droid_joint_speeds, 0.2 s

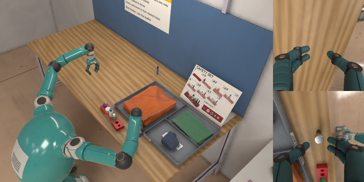R joints 125 99 -77 112 -69 97 51, 449 -340 124, -1 1 -100, -99 15 1, 43, tips 0 -31 145, 12 30 146, -12 29 146. L joints 127 78 -72 72 -80 109 -149, 580 364 181, 0 0 -100, -99 -11 0, 42, tips 0 30 146, 12 -29 147, -12 -29 147. Torso joints 337. Base. Camera -203 -1139 1488, 47 57 -68, 77 -64 -1

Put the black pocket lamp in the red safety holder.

[-0.07, 0.02, -0.02, 0.04, -0.04, -0.09, 0.00, 0.66, 0.000, 0.000, 0.000, 0.000, 0.000, 0.000, 0.000, 0.000, 0.000, 0.00, 0.00, 0.00, 0.00, 0.00, 0.00, 0.00, 0.67, 0.000, 0.000, 0.000, 0.000, 0.000, 0.000, 0.000, 0.000, 0.000, 0.000, 0.000, 0.000, 0.00]
